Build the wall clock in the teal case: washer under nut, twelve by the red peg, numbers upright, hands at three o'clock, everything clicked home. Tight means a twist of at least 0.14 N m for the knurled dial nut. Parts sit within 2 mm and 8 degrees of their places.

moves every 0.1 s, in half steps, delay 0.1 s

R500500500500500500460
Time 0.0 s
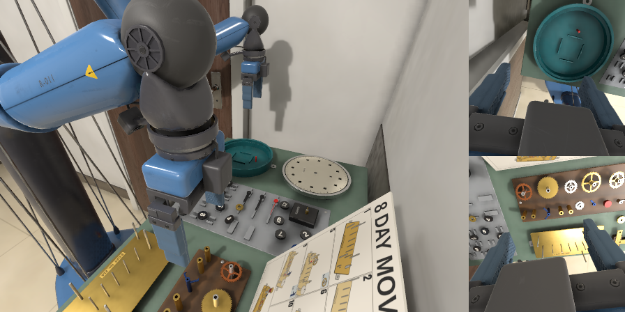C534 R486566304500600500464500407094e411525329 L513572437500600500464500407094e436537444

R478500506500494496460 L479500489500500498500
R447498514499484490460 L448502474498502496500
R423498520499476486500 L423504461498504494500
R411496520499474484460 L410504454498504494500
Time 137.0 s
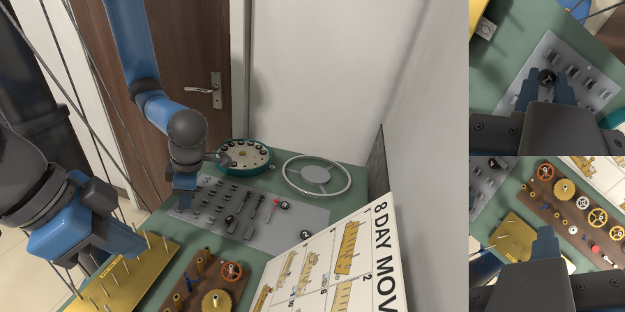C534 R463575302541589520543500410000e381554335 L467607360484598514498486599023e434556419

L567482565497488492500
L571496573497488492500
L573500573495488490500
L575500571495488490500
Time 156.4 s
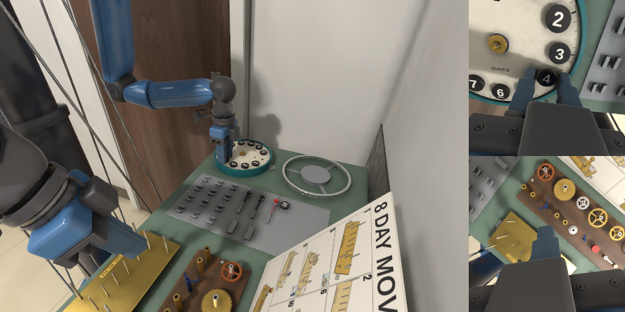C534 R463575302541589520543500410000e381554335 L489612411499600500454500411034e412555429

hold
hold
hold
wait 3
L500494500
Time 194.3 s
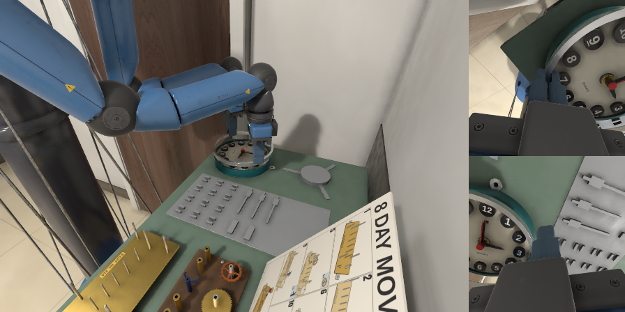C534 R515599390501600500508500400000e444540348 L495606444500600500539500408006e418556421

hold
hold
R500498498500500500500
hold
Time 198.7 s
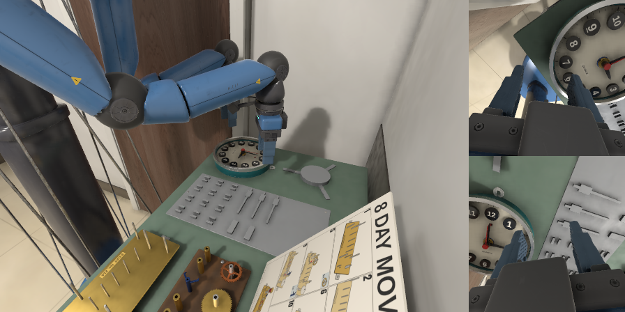C534 R519592386500600500508500400060e449537348 L492594445500600500539500408060e419556421

hold
hold
hold
hold
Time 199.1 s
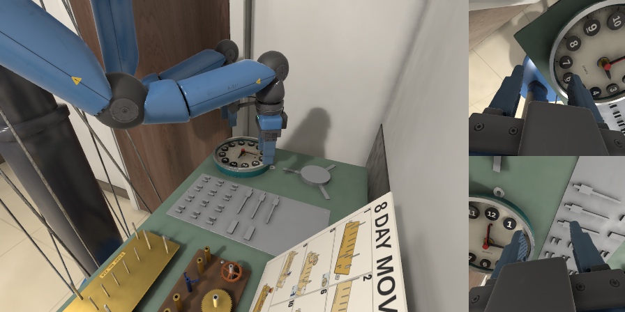C534 R519592386500600500508500400060e449537348 L492594445500600500539500408060e419556421

hold
hold
hold
hold
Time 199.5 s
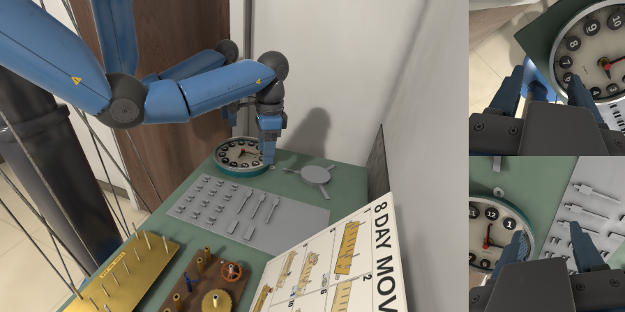C534 R519592386500600500508500400060e449537348 L492594445500600500539500408060e419556421

done
